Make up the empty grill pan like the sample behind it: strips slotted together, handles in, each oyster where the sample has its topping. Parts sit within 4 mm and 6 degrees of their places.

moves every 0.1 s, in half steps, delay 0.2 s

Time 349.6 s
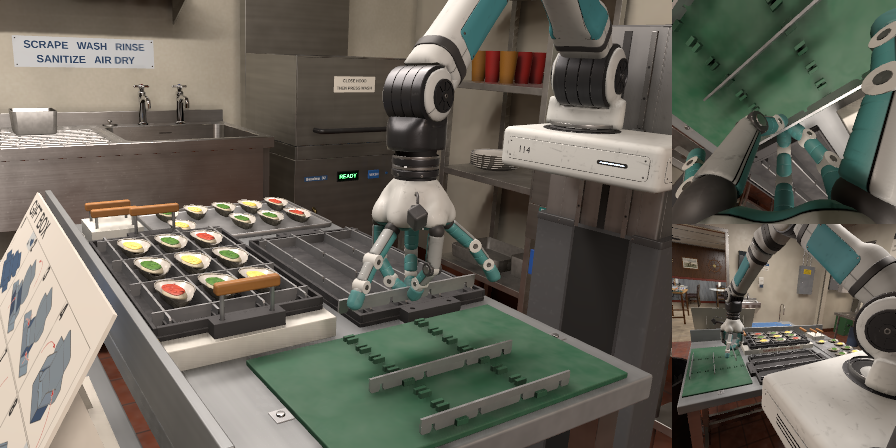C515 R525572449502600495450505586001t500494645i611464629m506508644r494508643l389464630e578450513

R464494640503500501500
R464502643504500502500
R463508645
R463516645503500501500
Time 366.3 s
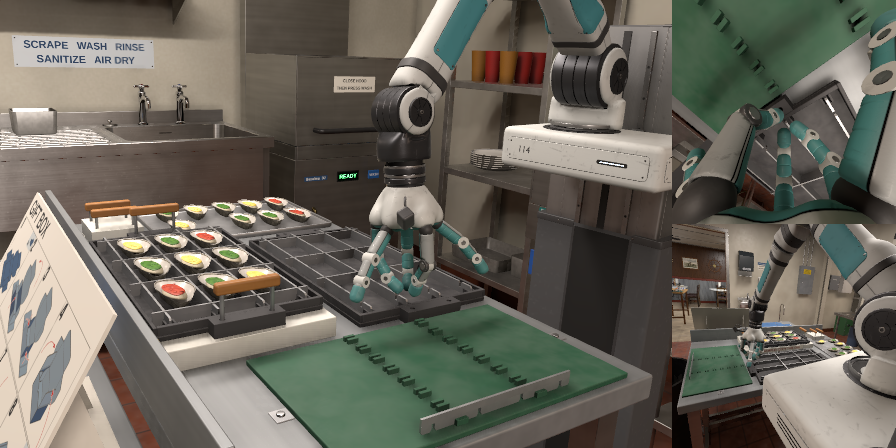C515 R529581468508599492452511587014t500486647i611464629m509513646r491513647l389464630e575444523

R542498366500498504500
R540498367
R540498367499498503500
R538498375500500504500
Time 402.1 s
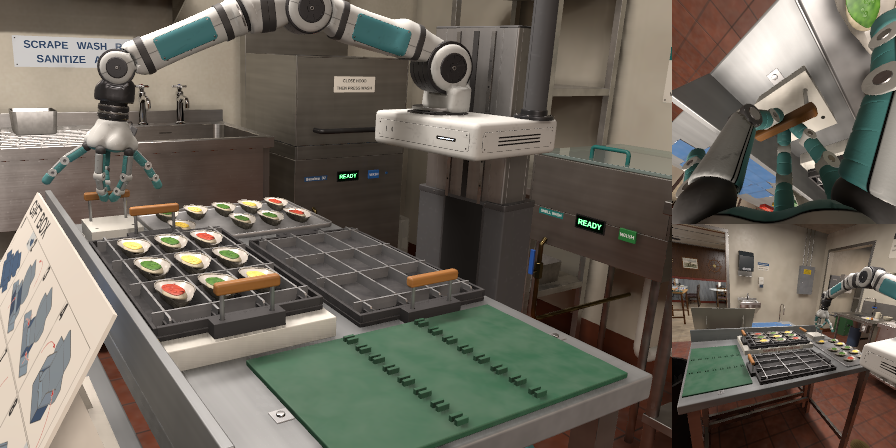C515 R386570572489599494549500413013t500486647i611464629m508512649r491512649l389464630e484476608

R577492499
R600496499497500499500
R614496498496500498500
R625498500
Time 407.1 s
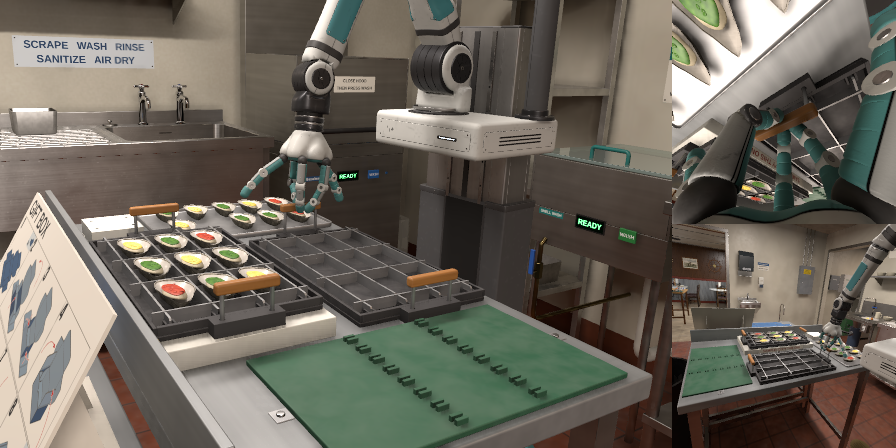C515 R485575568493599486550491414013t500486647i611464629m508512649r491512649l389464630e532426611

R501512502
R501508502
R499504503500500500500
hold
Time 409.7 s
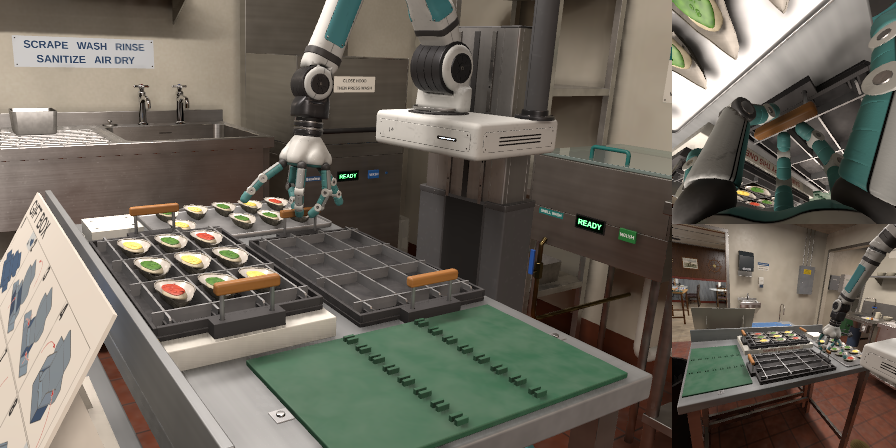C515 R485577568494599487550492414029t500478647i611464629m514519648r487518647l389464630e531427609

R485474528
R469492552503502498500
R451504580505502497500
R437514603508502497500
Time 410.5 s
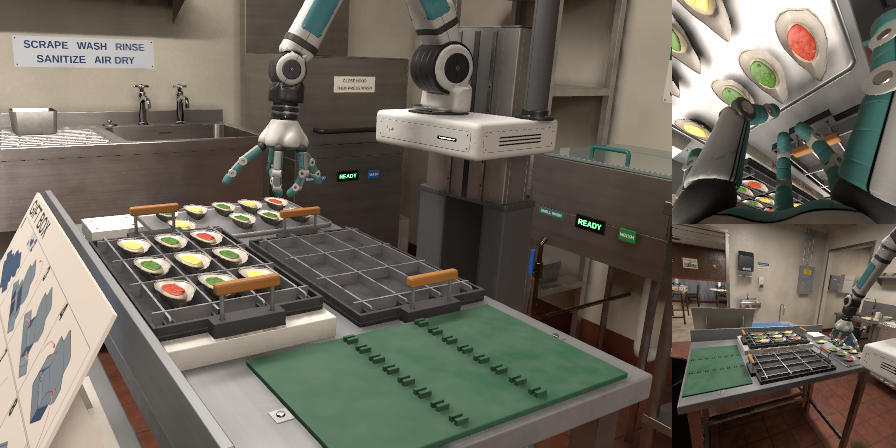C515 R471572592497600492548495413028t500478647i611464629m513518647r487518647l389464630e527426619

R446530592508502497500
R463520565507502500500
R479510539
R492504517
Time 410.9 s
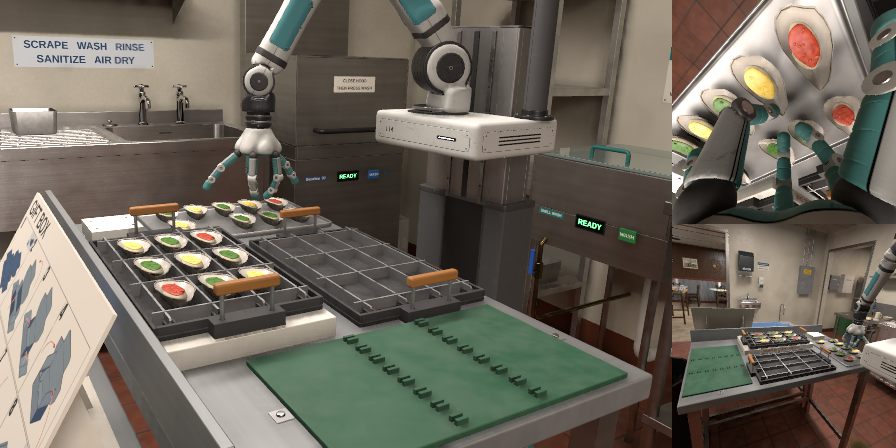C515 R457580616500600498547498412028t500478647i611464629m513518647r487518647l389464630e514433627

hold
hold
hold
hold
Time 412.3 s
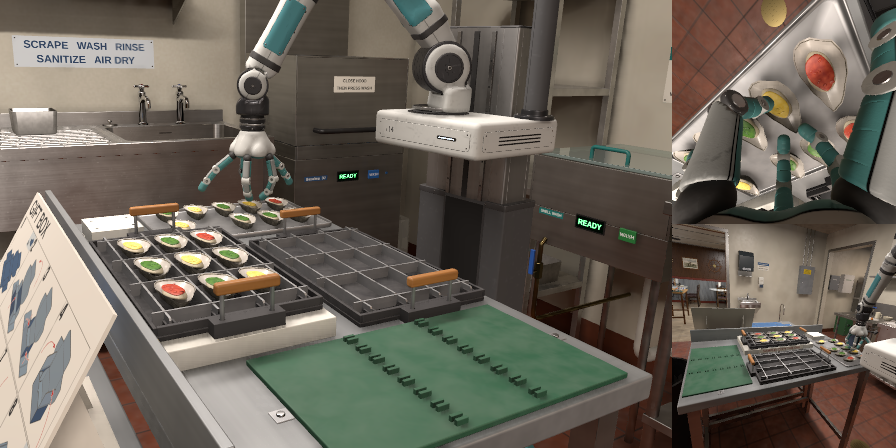C515 R454581621500600500546500411047t500463648i611464629m517523646r483523647l389464630e511434628

Rt500477498m504506501
Rt500485498
hold
Rt500497499
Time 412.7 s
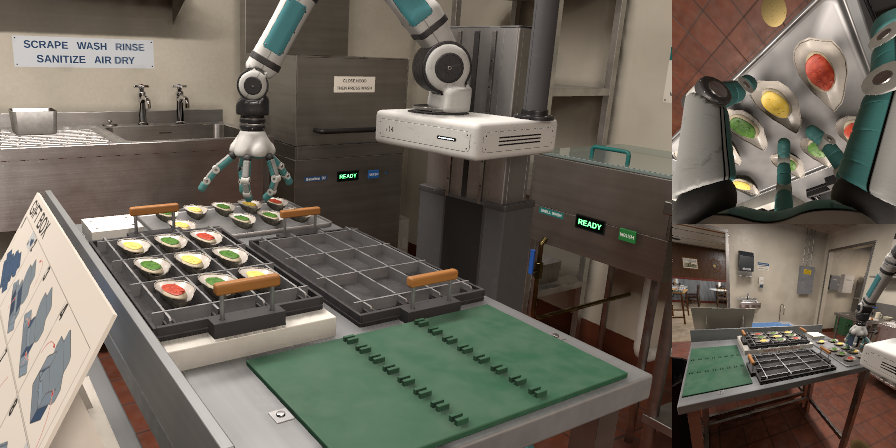C515 R454581621500600500546500411075t500436648i611464629m522531646r480527646l389464630e511434628

hold
hold
R503504501
R503512501
R503522501
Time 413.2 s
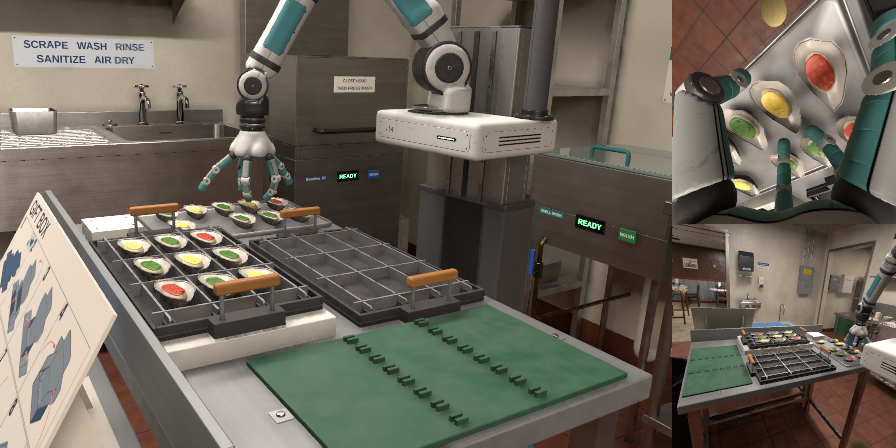C515 R454581621500600500546500411079t500431647i611464629m522531647r480527646l389464630e511434628

R501528502
R501524502
R501514502
R501506502
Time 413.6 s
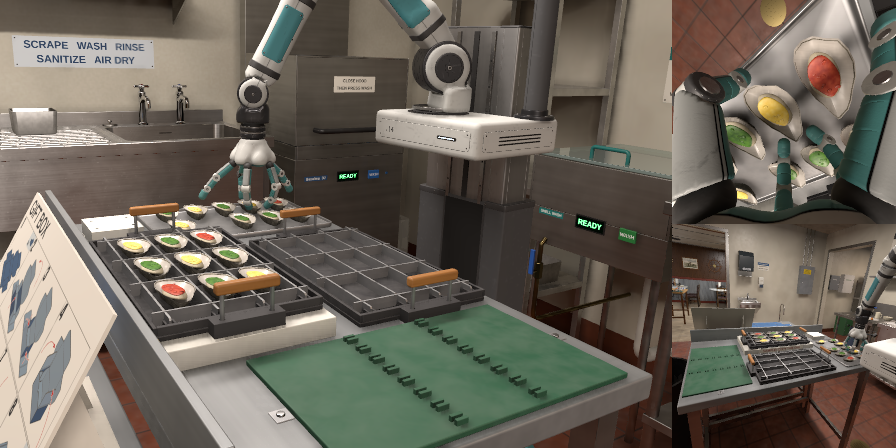C515 R454587621500600500546500411079t500431647i611464629m522531647r480527646l389464630e508437628

hold
hold
Rt500510500m498496501r502497501
hold
hold
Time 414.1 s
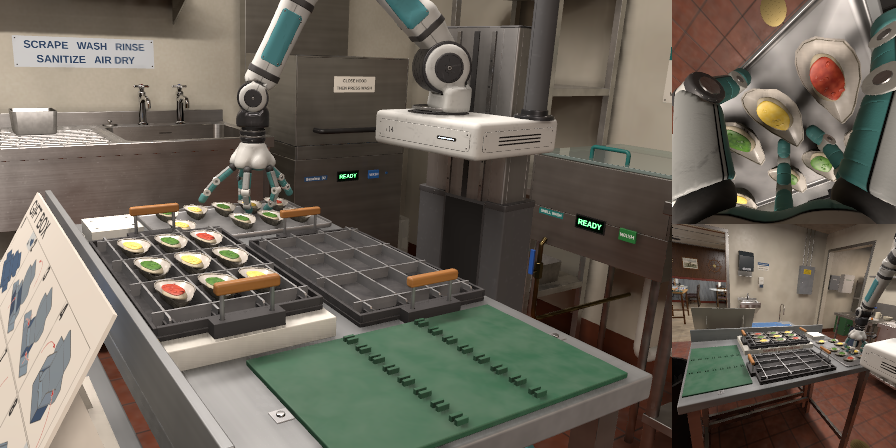C515 R454588621500600500546500411079t500431647i611464629m522531647r480527646l389464630e507438628

Rt500504500m496495499r503496500
Rm496495499r503496500
Rt500503500m495495499r503495500
Rt500505500m495494499r504495499
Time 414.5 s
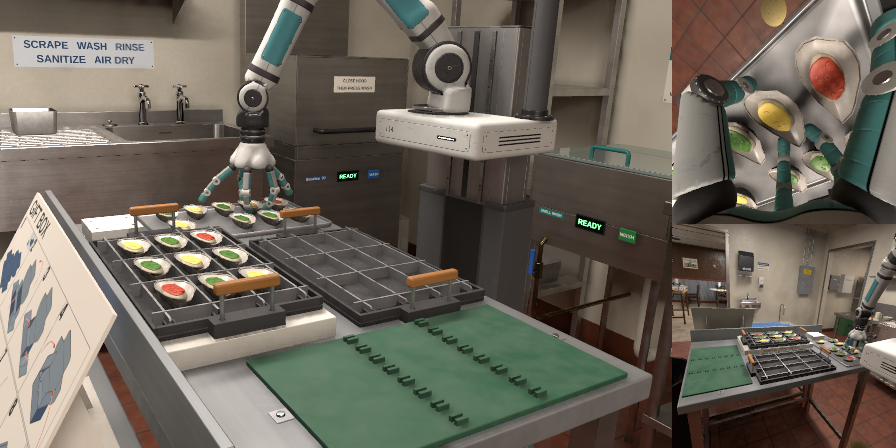C515 R454588621500600500546500411067t500440647i611464629m520527648r482524648l389464630e507438628

Rt500506499m494494497r506494497
Rt500507499m494494497r507494497
Rt500508499m493494497r508495497
Rm493494497r508495497
hold
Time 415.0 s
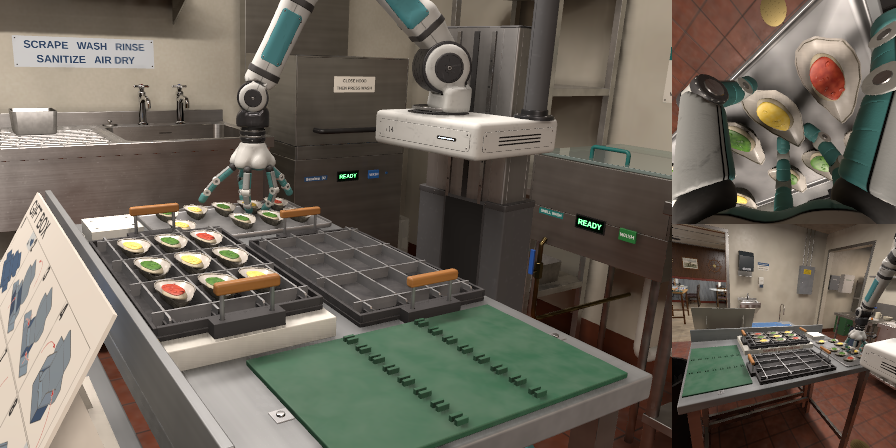C515 R454588621500600500546500411064t500440646i611464629m519526648r483522648l389464630e507438628

R503496501
R503490501
R502482499
R509462492
R518440479500502500500
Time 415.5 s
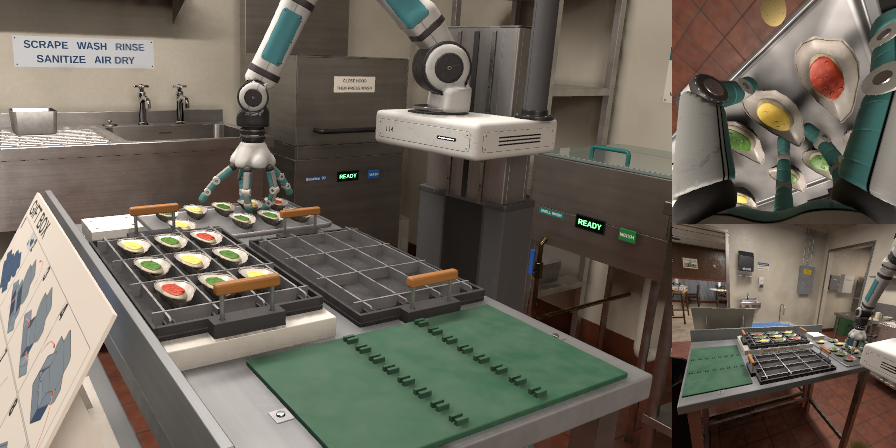C515 R454587621500600500546500411064t500440646i611464629m519526648r483523648l389464630e507437628

R535426457
R552428432502502499500
R571442409503502501500
R582458393
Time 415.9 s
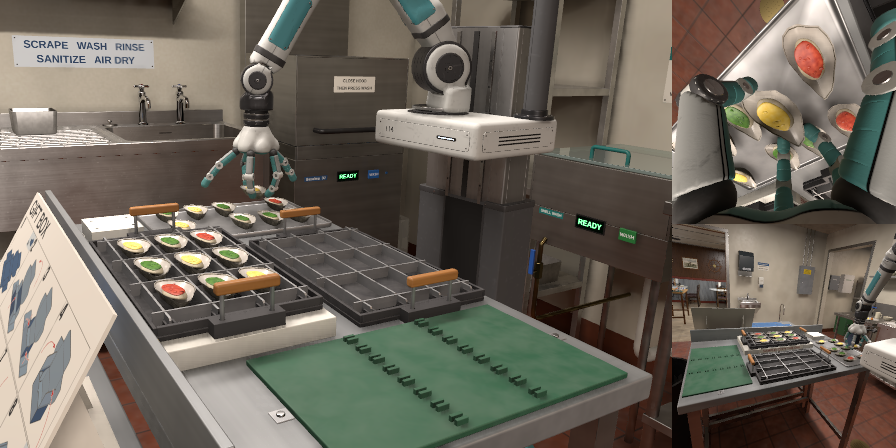C515 R458576615500600500546500411064t500440646i611464629m519526648r483523648l389464630e517430626

R586478388501502502500
R588492387
R588498387502502499500
R588500387502504499500
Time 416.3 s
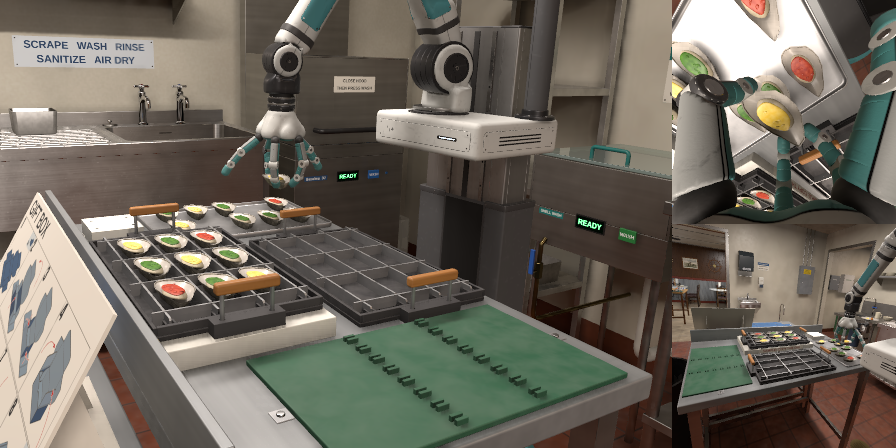C515 R474567593498600502544503410064t500440646i611464629m519526648r483523648l389464630e532424619

R588500387500504500500
R585500386500502500500
R585502386500502500500
R588504387500502500500
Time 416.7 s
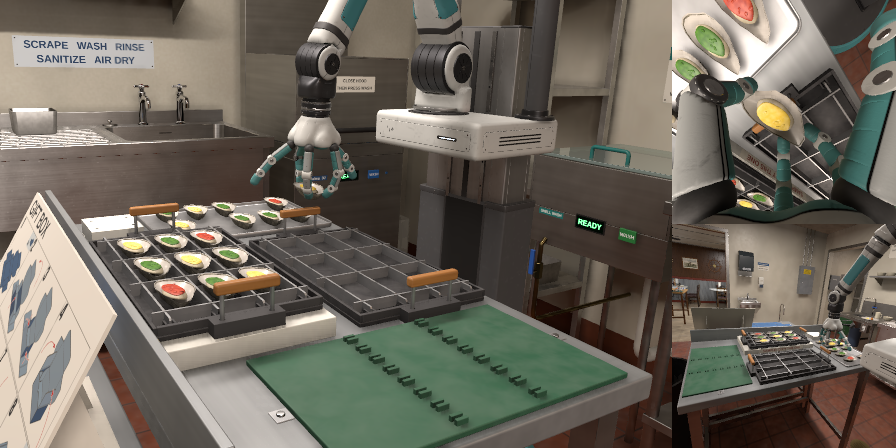C515 R492567568497600504542505409064t500440646i611464629m519526648r483523648l389464630e539424610

R588510387500502500500
R588518387500504500500
R586528385
R585536386502502499500
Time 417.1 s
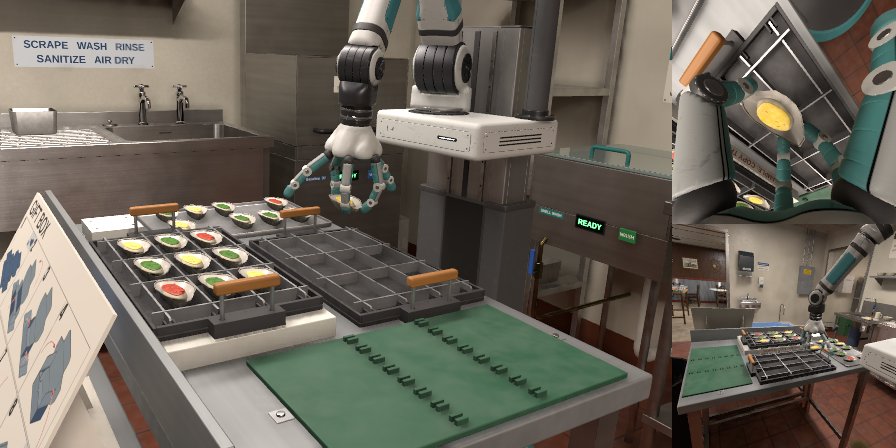C515 R511568543496600506541507409064t500440646i611464629m519526648r483523648l389464630e544427598

R584540389502502499500
R580538394500502500500
R568532413500502500500
R550524433
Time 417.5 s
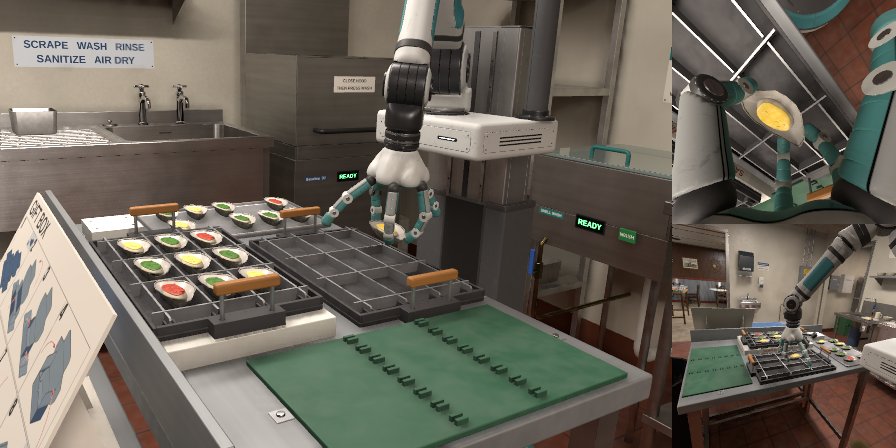C515 R529575518496600508539509408064t500440646i611464629m519526648r483523648l389464630e549437580

R530514460
R514506482
hold
hold
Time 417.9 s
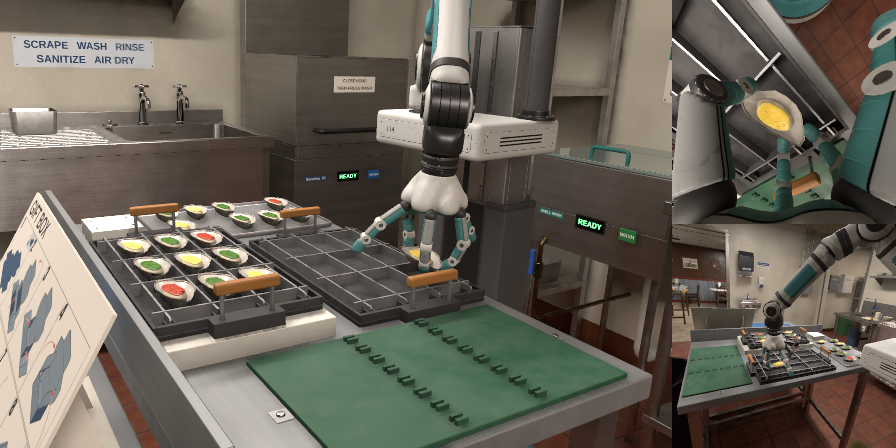C515 R540581503496599509538510408064t500440646i611464629m519526648r483523648l389464630e554446569

R499498503
hold
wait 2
R499496503500502500500
R499496506
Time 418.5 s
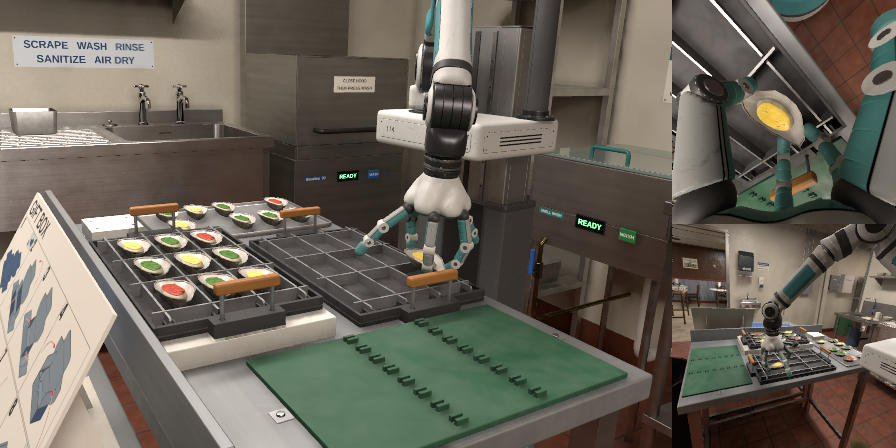C515 R541581502496600508538509408064t500440646i611464629m519526648r483523648l389464630e554447569

hold
hold
hold
hold
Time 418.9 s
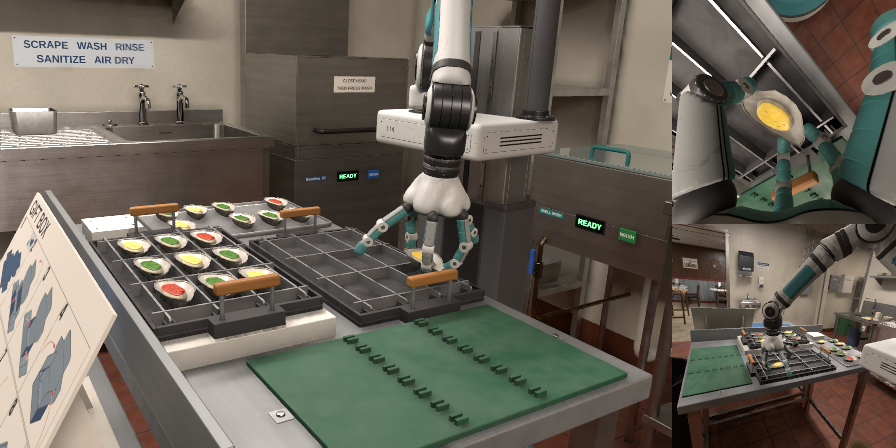C515 R540581502496600509537509408064t500440646i611464629m519526648r483523648l389464630e554447569

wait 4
R502504503499498503500
R502512503498498504500
R502518503498498504500
R500518504
R499514503499500503500
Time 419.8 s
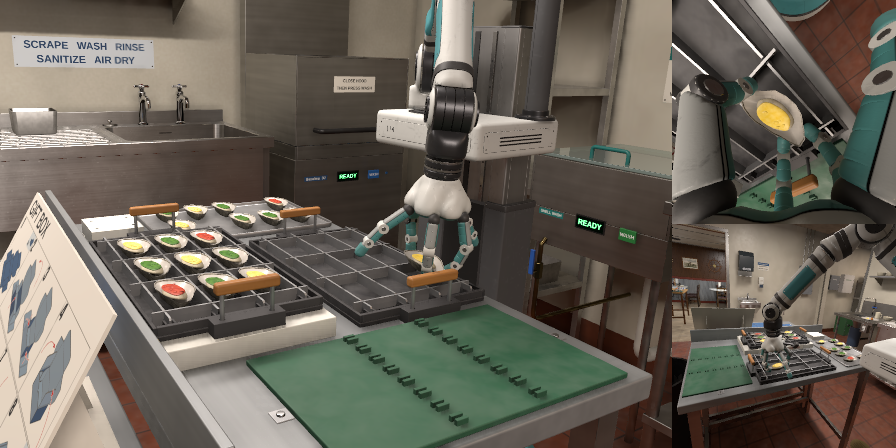C515 R541582502494600508538510408064t500440646i611464629m519526648r483523648l389464630e554447569

R499506503
R501502502
hold
hold
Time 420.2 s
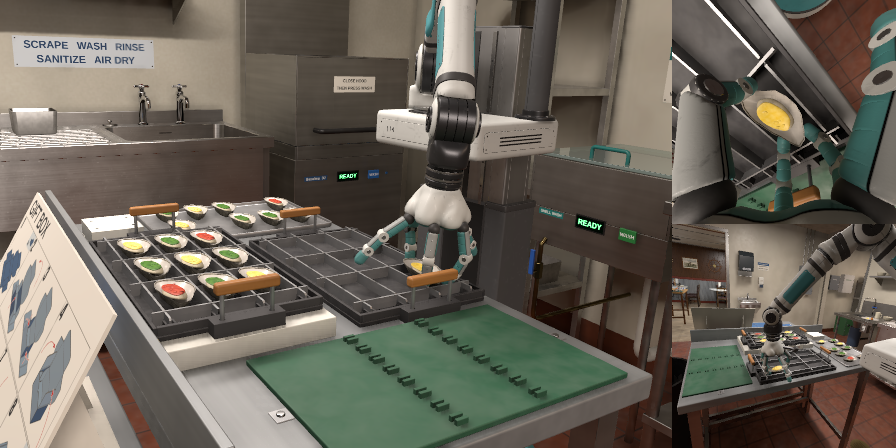C515 R540586502493599508538510408064t500440646i611464629m519526648r483523648l389464630e554449567

hold
Rt500487499m500499500r498503500
Rt500486499m500499500r497504500
Rt500486498m499500500
Rt500492499m500501500
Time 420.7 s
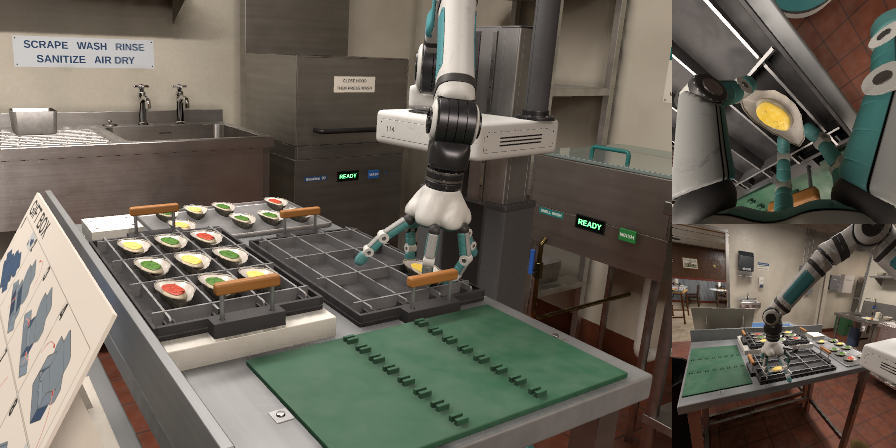C515 R540586502493599508538510408067t500436646i611464629m519525648r483523648l389464630e554449567

Rt500500501
Rt500504501r500500501
Rt500505501r501498501
Rr502497501
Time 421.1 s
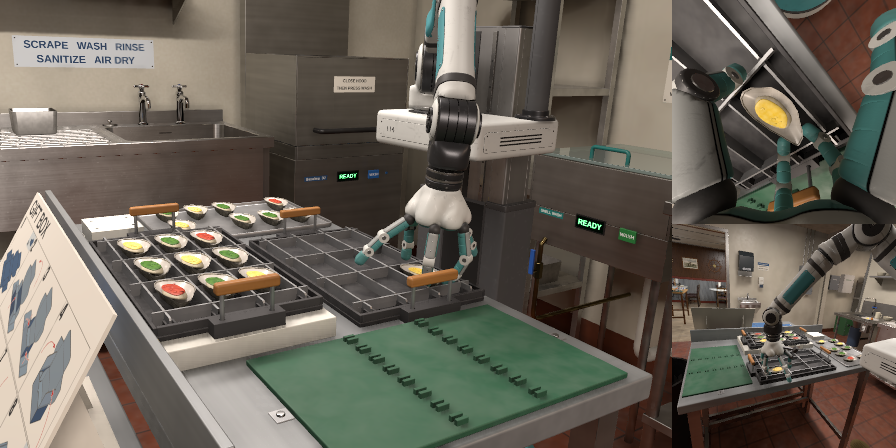C515 R541586502493599508538510408076t500426645i611464629m519526648r481526648l389464630e554449567

Rr502497500
Rr501499499
Rr500500499
hold
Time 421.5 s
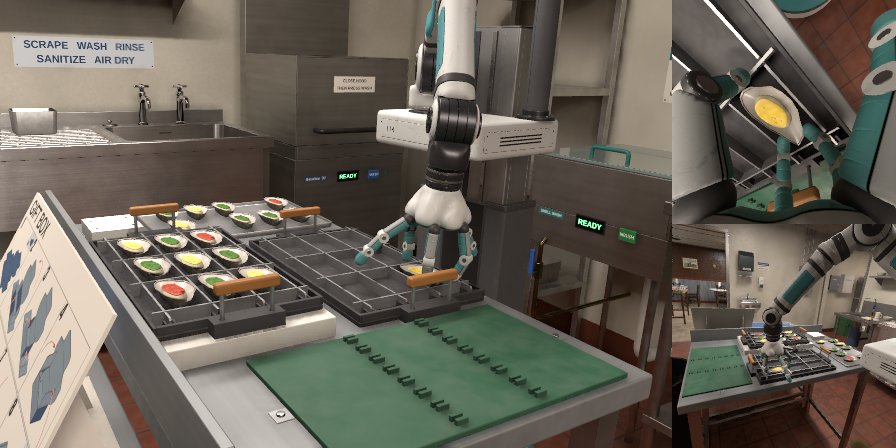C515 R540586502493599508538510408072t500430646i611464629m519526648r482524649l389464630e554449567

R500496504
R500490504
R499478503
R497456507
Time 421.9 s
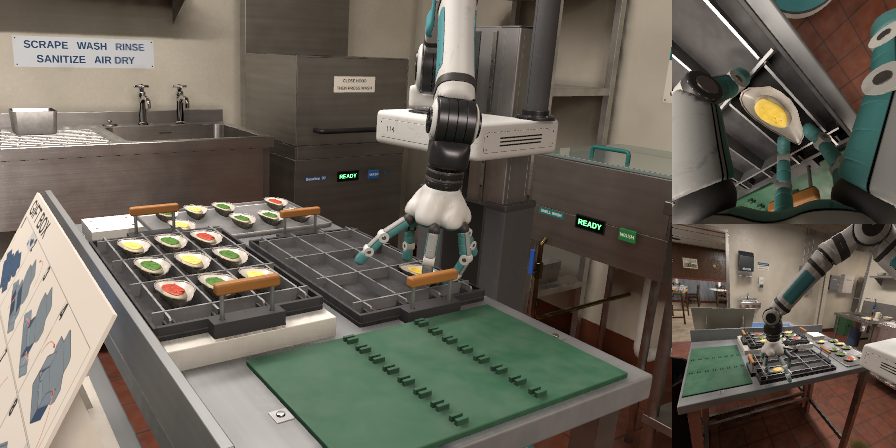C515 R540586502493599508538510408072t500430646i611464629m519526648r482524648l389464630e554449567

R489438516499500498500
R472432538r499501500
R452440563499498498500m501501499r499502499
R433460589t500501501m501502499
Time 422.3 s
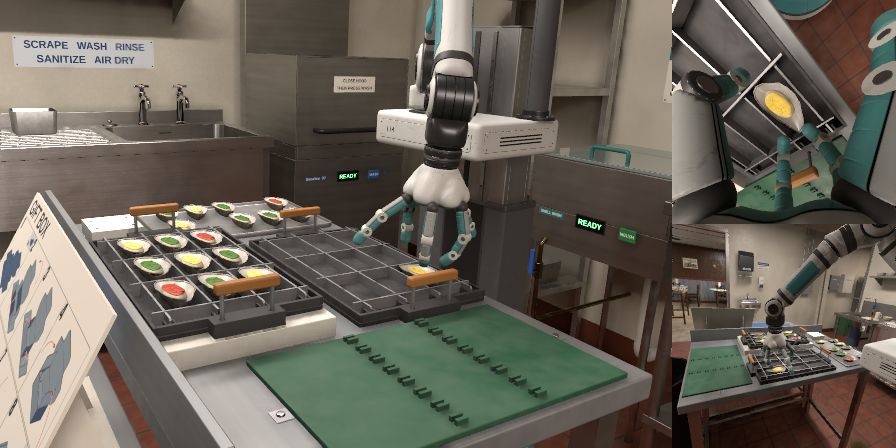C515 R539576504493600507538509408072t500430646i611464629m519526648r482524648l389464630e554444572

R417482605497498499500
R409494615496496498500
R408496618498496497500
R409498620499498498500
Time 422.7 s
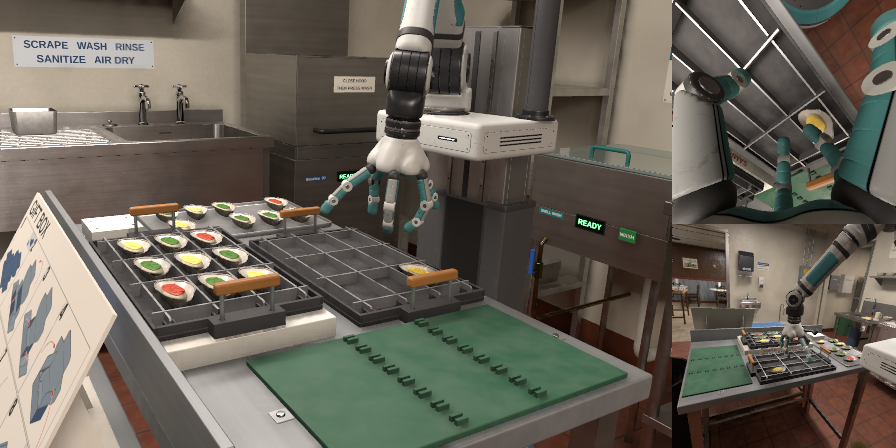C515 R523569524494600505540507408074t500431647i611464629m520527647r481526647l389464630e549433586

R409498620499498498500
R408498618499498498500
R407498619499496498500
R407500619499496498500
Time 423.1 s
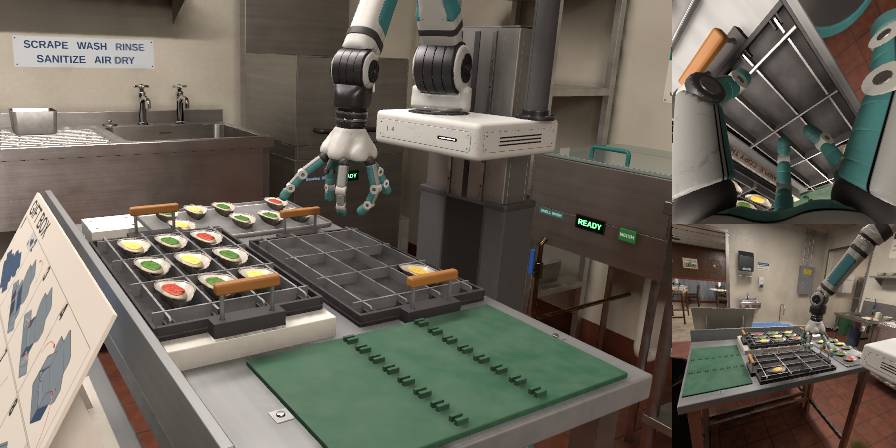C515 R504569550497600503542504409074t500431647i611464629m520528647r481526647l389464630e542427600

R408502618
R410512617500498500500
R412526613499498498500
R425544596499498498500
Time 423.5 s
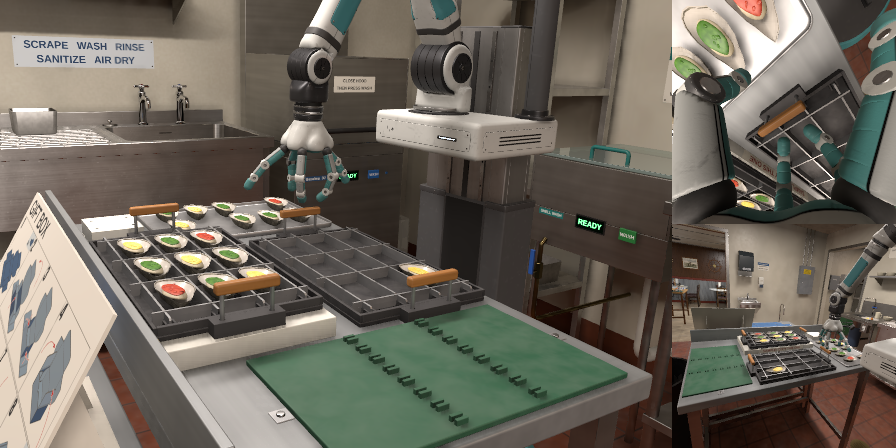C515 R484569575499600501544501410074t500431647i611464629m520528647r481526647l389464630e535425611

R440554575500498500500
R462544545
R483524522
R495508508
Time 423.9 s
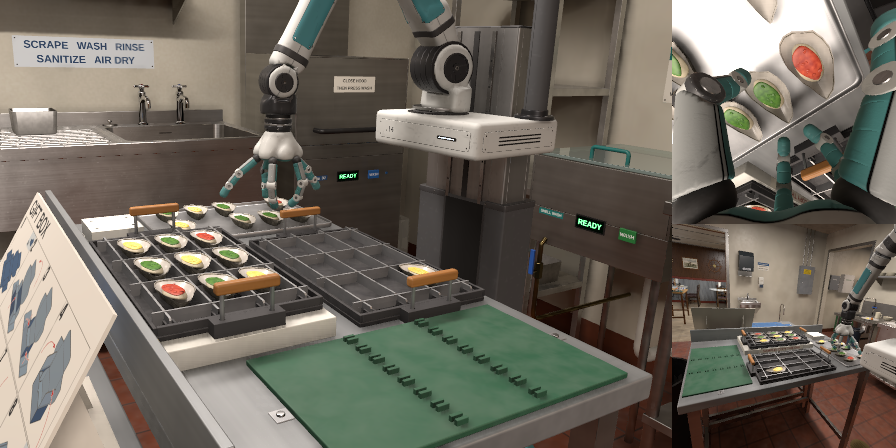C515 R470579594501600499545499411074t500431647i611464629m520528647r481526647l389464630e522430616

R499502503
R500500500500500500500
hold
hold
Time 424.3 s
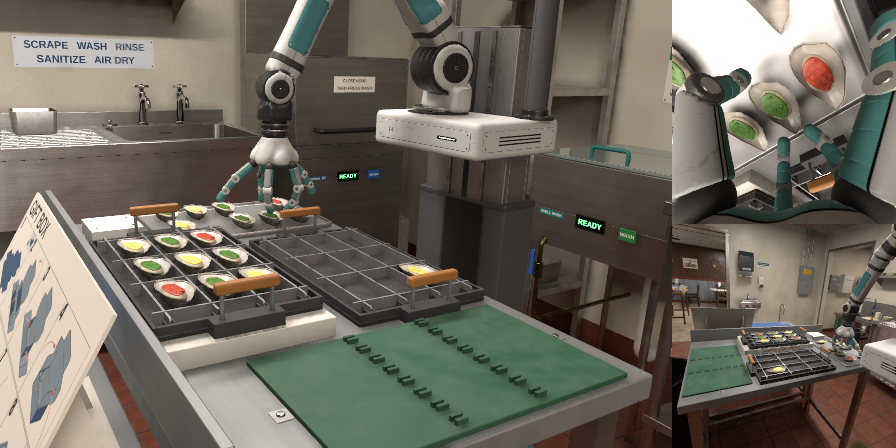C515 R469581596500600500546500411074t500431647i611464629m520528647r481526647l389464630e518432616

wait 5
Rm502504500r498502500
hold
Rm502503500
hold
hold
